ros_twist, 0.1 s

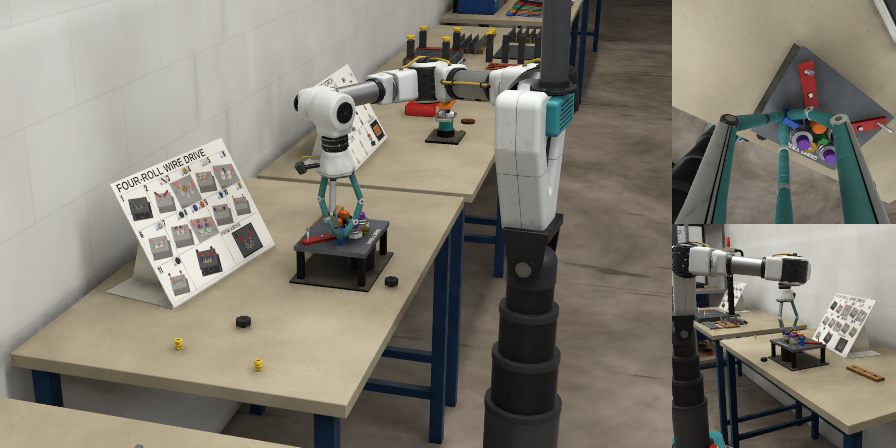R 459 -55 121, -2 -6 -100, 19 -98 6, 6, tips 0 -7 199, 10 6 199, -8 5 199. Base. Camera -435 1847 927, 40 -85 -35, -90 -43 -1

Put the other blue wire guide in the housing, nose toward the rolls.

twist: {linear: {x: 0.000, y: 0.000, z: 0.000}, angular: {x: 0.00, y: 0.00, z: 0.00}}
gripper: {position: 0.007}
thumb: {thumb_x: 0.000, thumb_y: 0.000, thumb_z: 0.000}
index: {index_x: 0.012, index_y: 0.001, index_z: -0.009}
middle: {middle_x: -0.012, middle_y: 0.001, middle_z: -0.009}
cmd_vel: {linear: {x: 0.000, y: 0.000}, angular: {z: 0.00}}
